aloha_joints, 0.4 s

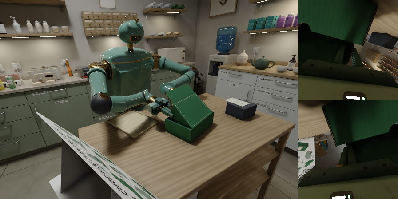R joints 88 30 -106 128 35 -128 152, 550 -104 102, 98 -5 -21, 7 100 6, 2. L joints 88 29 -105 127 30 -123 147, 552 86 106, 98 0 -20, -1 100 -6, 24. Torso joints 209. Camera 922 -597 444, -68 63 -38, 70 72 -5
[1.527, 0.508, -1.832, 2.216, 0.530, -2.154, 2.573, 0.22, 1.542, 0.526, -1.858, 2.229, 0.602, -2.236, 2.659, 0.02, 0.209]

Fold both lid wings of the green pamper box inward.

[1.565, 0.684, -1.704, 2.423, 0.781, -2.103, 2.402, 0.06, 1.543, 0.521, -1.857, 2.222, 0.611, -2.239, 2.653, 0.00, 0.209]
